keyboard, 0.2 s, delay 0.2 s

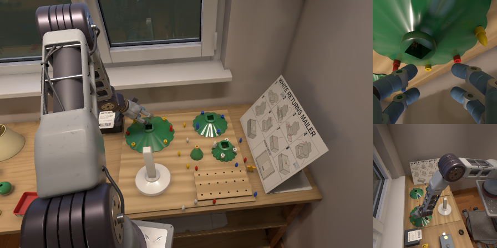R -208 795 812, 41 80 44, -73 0 69, 44, tips 18 -30 146, 18 30 146, -18 30 147, -18 -30 147. Base. Camera 908, -1 73 69, 100 2 0

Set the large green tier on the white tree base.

> d5 f4 s2 i2 q1 l2 z20 thumb 0 -4 0 index 0 4 0 middle 0 5 0 ring 0 -4 0
